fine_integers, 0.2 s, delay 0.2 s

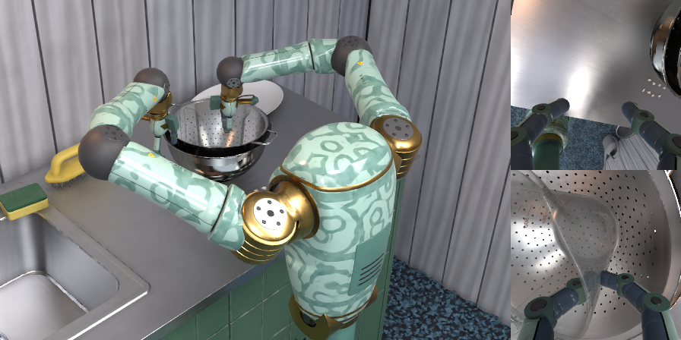R 484 -165 161, 26 -11 -96, -84 47 -28, 0, tips 0 -3 95, 0 6 95. L 408 57 242, 9 -24 -97, 34 -91 25, 36, tips 0 23 96, 0 -23 96. Camera -670 877 1156, 58 -57 -58, -70 -72 1
48357,-16543,16143,-14932,25395,-3413,0,0,-330,9517,0,607,9491,40778,5690,24246,28412,5110,610,3575,0,2344,9641,0,-2321,9641

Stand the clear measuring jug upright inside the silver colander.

48337,-16537,16182,-14926,25386,-3433,723,0,-730,9517,0,1132,9528,40787,5688,24238,28417,5110,612,3593,0,2435,9573,0,-2298,9637
